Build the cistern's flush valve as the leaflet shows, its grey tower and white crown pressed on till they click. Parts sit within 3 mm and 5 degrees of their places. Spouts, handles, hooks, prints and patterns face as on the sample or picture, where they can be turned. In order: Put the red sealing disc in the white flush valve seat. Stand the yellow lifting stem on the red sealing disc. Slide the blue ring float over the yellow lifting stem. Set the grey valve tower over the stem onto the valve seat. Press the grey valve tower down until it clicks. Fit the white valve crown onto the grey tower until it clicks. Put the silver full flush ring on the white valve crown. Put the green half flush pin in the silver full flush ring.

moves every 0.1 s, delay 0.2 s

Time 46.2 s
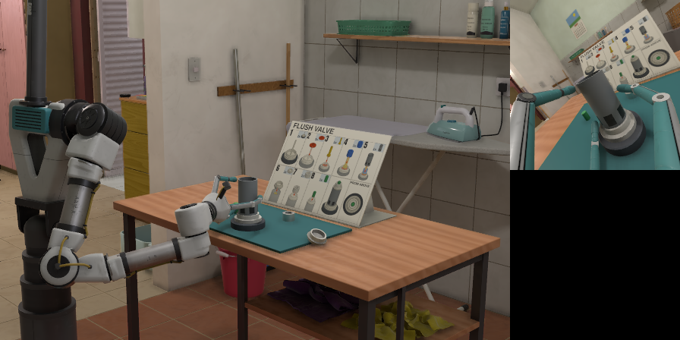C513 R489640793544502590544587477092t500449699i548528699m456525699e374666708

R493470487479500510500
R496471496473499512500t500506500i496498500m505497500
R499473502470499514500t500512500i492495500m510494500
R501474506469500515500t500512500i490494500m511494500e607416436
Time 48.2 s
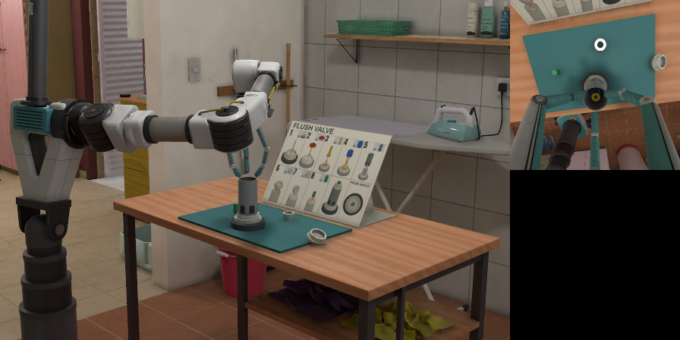C513 R494623794500600501507501400045t500471700i525514699m475514700e483576708

hold
R498502500
R498507499
R498511499
R499513499
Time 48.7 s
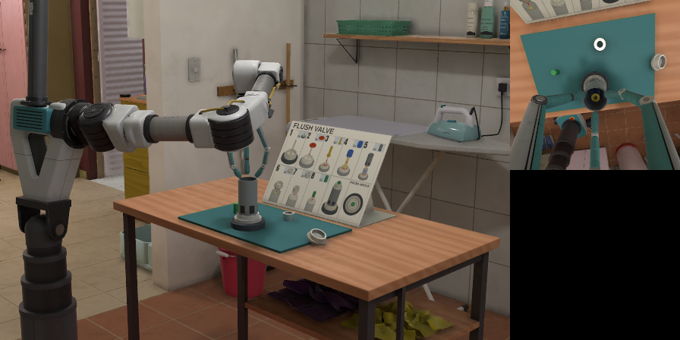C513 R494624794500600500507500400045t500471700i525514699m475514700e483575709

R499513500
R499515500
R500515500m500500501
Rt500499500i500501501
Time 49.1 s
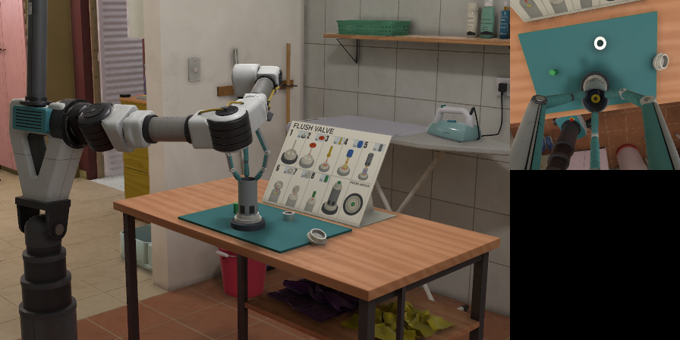C513 R493626794501600500507500400045t500471699i526514699m475515698e483576708

Rt500501500
Rt500505499i494497500m504497500
Rt500510498i488493498m511493498
Rt500514497i482490496m517489497
